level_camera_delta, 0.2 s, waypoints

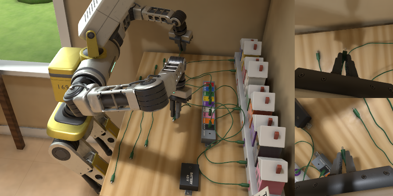R 96 852 998, 0 98 -18, -83 10 55, 11. L 170 860 1540, 16 94 30, 88 0 -48, 11. Base. Camera 951, -1 61 79, 100 2 0

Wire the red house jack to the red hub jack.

R529496547517506486489 L530489482500524500489 B500500500
